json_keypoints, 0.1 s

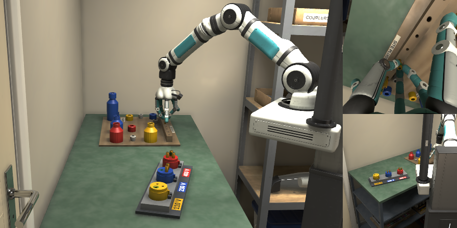R 687 -59 76, 0 0 -100, 95 31 0, 9, tips 0 -13 148, 110 -36 132, 7 10 148, -7 10 149, -109 -35 133. Base. Camera -265 1391 581, 51 -81 -27, -84 -55 4
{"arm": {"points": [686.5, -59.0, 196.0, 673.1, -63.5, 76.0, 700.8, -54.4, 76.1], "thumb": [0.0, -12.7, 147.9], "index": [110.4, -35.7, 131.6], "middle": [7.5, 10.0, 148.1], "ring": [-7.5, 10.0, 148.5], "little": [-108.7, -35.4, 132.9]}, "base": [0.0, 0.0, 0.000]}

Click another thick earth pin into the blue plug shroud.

{"arm": {"points": [686.5, -58.9, 195.0, 677.2, -62.0, 75.0, 696.2, -55.7, 75.1], "thumb": [0.0, 9.7, 130.3], "index": [109.9, -35.7, 132.1], "middle": [-5.0, -7.0, 132.4], "ring": [6.0, -8.0, 131.9], "little": [-109.2, -35.9, 131.9]}}
